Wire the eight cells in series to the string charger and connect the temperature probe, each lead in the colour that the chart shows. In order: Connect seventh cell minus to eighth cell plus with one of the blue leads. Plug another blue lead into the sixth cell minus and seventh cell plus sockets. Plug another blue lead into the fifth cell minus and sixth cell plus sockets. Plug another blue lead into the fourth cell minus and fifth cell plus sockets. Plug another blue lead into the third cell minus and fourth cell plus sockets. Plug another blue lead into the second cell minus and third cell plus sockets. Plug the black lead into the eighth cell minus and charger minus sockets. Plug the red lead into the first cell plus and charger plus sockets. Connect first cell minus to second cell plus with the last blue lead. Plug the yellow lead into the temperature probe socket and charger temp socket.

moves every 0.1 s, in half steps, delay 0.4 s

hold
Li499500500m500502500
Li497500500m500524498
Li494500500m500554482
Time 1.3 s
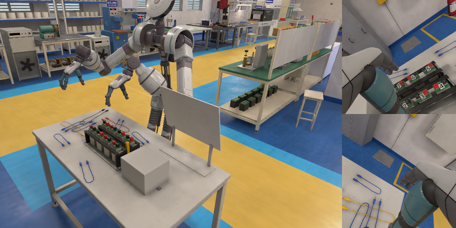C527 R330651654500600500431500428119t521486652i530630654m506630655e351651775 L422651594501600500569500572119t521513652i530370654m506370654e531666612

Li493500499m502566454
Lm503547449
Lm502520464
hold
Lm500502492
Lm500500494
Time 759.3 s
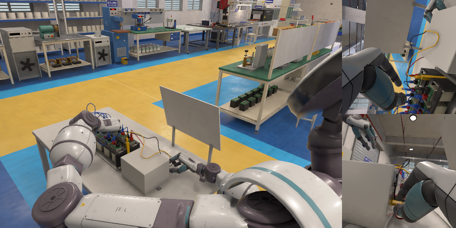C527 R505720517416554509457425551000t519546652i524571655m509556579e641708421 L429662511473570566414513451008t521462654i523422655m508446593e441627355

Rt502493501i499508500
Ri500504500m500500503
Rt500499500i500501500
R502500500i500499500
R504498499m500500503 L500498498
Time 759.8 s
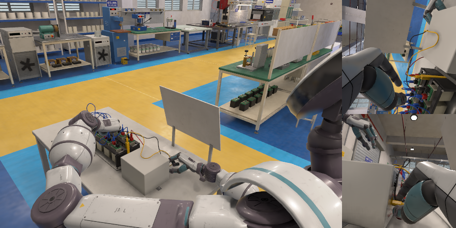C527 R504720517416554508457426551003t521541653i524575655m509554588e641708422 L428662511473570566414513451008t521462654i523422655m508446593e440627355

R509494495 L501494492
R518484489 L502488486
R527476482 L505484481
R541468474 L506482479
R552462468 L504482476
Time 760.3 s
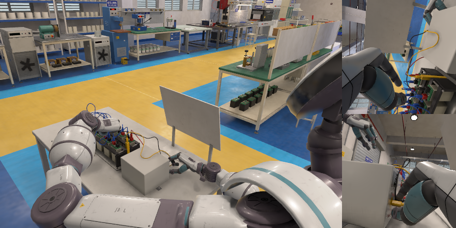C527 R505719517416554508457426551008t521537653i523579655m509554591e642708422 L428662511473570566414513451008t521462654i523422655m508446593e440627355

R559452461e597486504 L504480474
R558442457e603476513 L506480477
R542432456 L506480477
R524426455e561478514 L506482479
R508416455e512508478 L504482478
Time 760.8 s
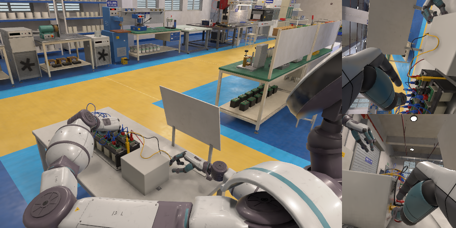C527 R514713512417554508457426551008t521537653i523579655m509554593e655708422 L429658506473570566414513451008t521462654i523422655m508446593e439626350

R500410453e474530449 L502484476
R498404453e458532446 L502482474
R499404455e457528454 L504478474
R506408454e460522461 L506480477
R510410453e464518470 L508482479
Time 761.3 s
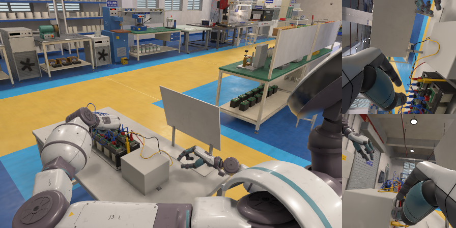C527 R523695501416554508457426551008t521537653i523578655m509554593e674703423 L431652500473570566414513451008t521462654i523422655m508446593e437623343

R516412454e474512475 L504482478
R520420455e481508483 L504484478
R518438464e487504490 L503486482
R514462476 L502492488
R506482489 L501498496
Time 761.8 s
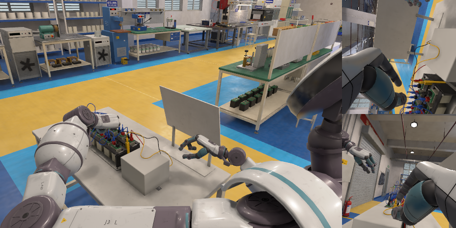C527 R524670488416554508457426551008t521537653i523578655m509554593e663710411 L432647494473570566414513451008t521462654i523422655m508446593e435620337

hold
hold
L500500500
hold
hold
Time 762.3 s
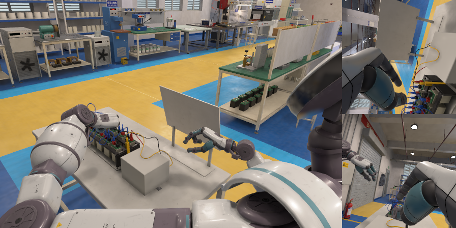C527 R528656480416554508457426551008t521537653i523578655m509554593e660712408 L432644490473570566414513451008t521462654i523422655m508446593e434619333

R507500495500500498500
R516502488499500496500
R530504477497502495500
R544506469495502493500
R549506463493502493500
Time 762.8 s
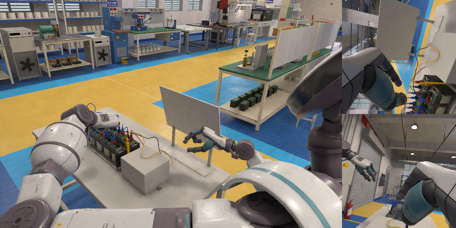C527 R528656481416554508457426551008t521537653i523578655m509554593e660712408 L432644490473570566414513451008t521462654i523422655m508446593e434619333

R548506465495500493500
R537506474495500493500
R523504484
R509502493498500498500
R502502498
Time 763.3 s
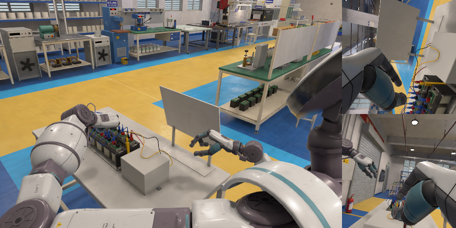C527 R535657475419558507454429553008t521537653i523578655m509554593e667712402 L432644490473570566414513451008t521462654i523422655m508446593e434619333

hold
hold
hold
hold
hold
